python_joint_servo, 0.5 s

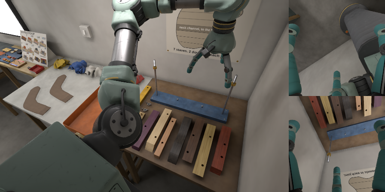R joints 129 48 50 106 28 111 17, -48 -612 419, 0 0 -100, 81 -59 0, 142, tips 0 -82 147, 71 41 147, -71 41 147. L joints 129 40 -82 112 -100 137 -61, 340 176 532, 0 0 -100, 0 -100 0, 142, tips 0 82 147, 71 -41 147, -71 -41 147. Torso joints 474. Base. Camera -165 -105 787, 49 -52 -70, -80 -59 -11
right.servo_j([2.245, 0.838, 0.878, 1.846, 0.480, 1.946, 0.297])
right.gripper.move(0.142)
right.move_thumb(0.000, -0.082, 0.147)
right.move_index(0.071, 0.041, 0.147)
right.move_middle(-0.071, 0.041, 0.147)
left.servo_j([2.246, 0.703, -1.432, 1.952, -1.747, 2.382, -1.068])
left.gripper.move(0.142)
left.move_thumb(0.000, 0.082, 0.147)
left.move_index(0.071, -0.041, 0.147)
left.move_middle(-0.071, -0.041, 0.147)
torso.move(0.474)
base.move(0.000, 0.000, 0.000)

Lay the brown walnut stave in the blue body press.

right.servo_j([2.147, 0.861, 1.003, 1.880, 0.583, 1.897, 0.300])
right.gripper.move(0.123)
right.move_thumb(0.000, -0.069, 0.147)
right.move_index(0.060, 0.034, 0.147)
right.move_middle(-0.060, 0.034, 0.147)
left.servo_j([2.246, 0.702, -1.432, 1.951, -1.747, 2.382, -1.068])
base.move(0.000, 0.000, 0.001)
